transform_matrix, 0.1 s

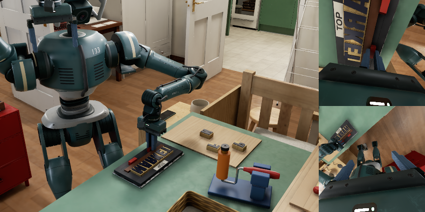R 318 -126 1328, 0 0 -100, 0 -100 0, 110. L 340 192 879, 2 -2 -100, -91 -41 -1, 13. Base. Camera 1369 -325 1627, -79 42 -44, 47 88 1
right matrix: 1.000 0.000 0.000 0.318 0.000 -1.000 0.001 -0.126 0.000 -0.001 -1.000 1.328; gripper: 0.110
left matrix: 0.409 -0.912 0.019 0.340 -0.912 -0.409 -0.015 0.192 0.021 -0.011 -1.000 0.879; gripper: 0.013
base: 0.000 0.000 0.000

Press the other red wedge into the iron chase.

left matrix: 0.409 -0.912 0.019 0.340 -0.912 -0.409 -0.015 0.193 0.021 -0.011 -1.000 0.879; gripper: 0.028
